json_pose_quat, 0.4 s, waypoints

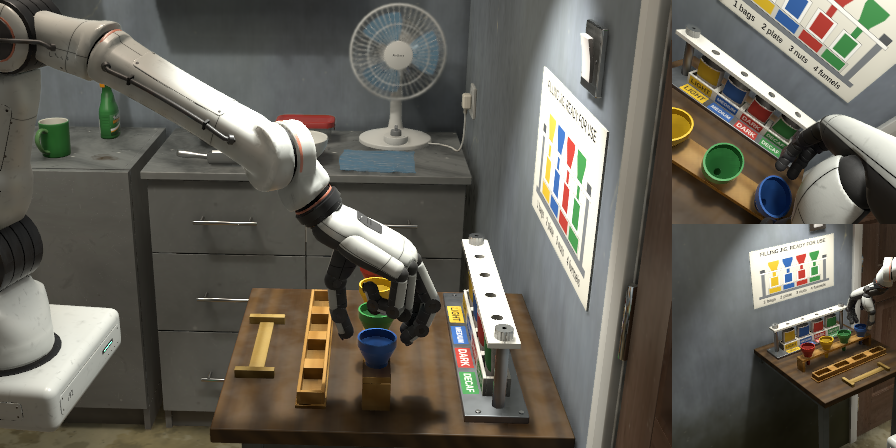R 670 -81 113, 0 0 -100, 100 10 0, 65, tips 21 23 177, 34 110 178, 9 109 178, -14 57 94, -30 55 84. Base. Camera 754 -1206 694, -12 93 -35, 99 13 1
{"arm": {"position": [0.670, -0.081, 0.113], "rotation": [0.001, -0.672, -0.740, -0.001], "gripper": 0.065, "thumb": [0.021, 0.023, 0.177], "index": [0.034, 0.110, 0.178], "middle": [0.009, 0.109, 0.178], "ring": [-0.014, 0.057, 0.094], "little": [-0.030, 0.055, 0.084]}, "base": [0.000, 0.000, 0.000]}

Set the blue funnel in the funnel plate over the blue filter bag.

{"arm": {"position": [0.670, -0.081, 0.101], "rotation": [0.001, -0.677, -0.736, -0.002], "gripper": 0.064, "middle": [0.008, 0.109, 0.178]}, "base": [0.000, 0.000, -0.001]}
